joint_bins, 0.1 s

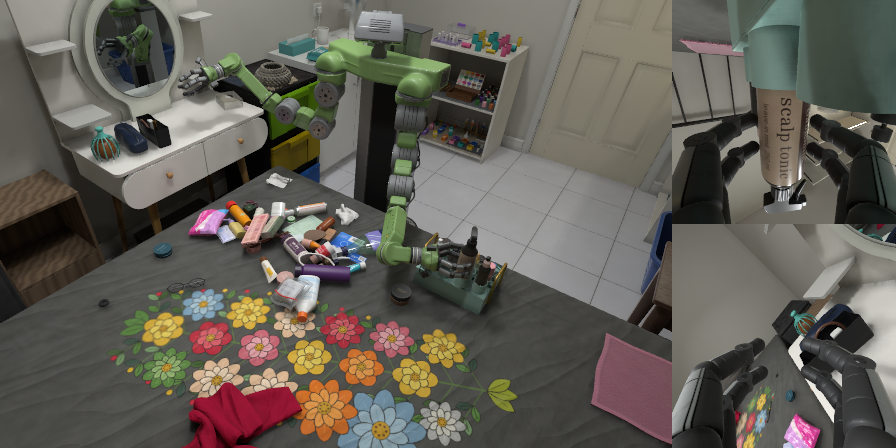R joints 70 10 82 40 -145 90 -111, 477 -661 464, 97 -17 -17, -24 -65 -72, 40, tips 18 -28 147, 18 28 146, -18 28 147, -18 -28 147. L joints 26 8 56 19 -50 -117 46, 392 627 175, -52 86 0, -86 -52 0, 57, tips 19 36 146, 18 -37 147, -18 -37 146, -18 36 147. Torso joints 367. Base. Camera 1530 908 1163, -64 -46 -62, -61 80 3

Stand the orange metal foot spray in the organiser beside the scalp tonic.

128 128 128 128 128 128 128 82 128 128 128 128 128 128 128 128 128 128 128 128 128 129 127 128 128 128 129 119 128 128 128 128 128 128 128 128 128 128 128 128 128 128 128 128
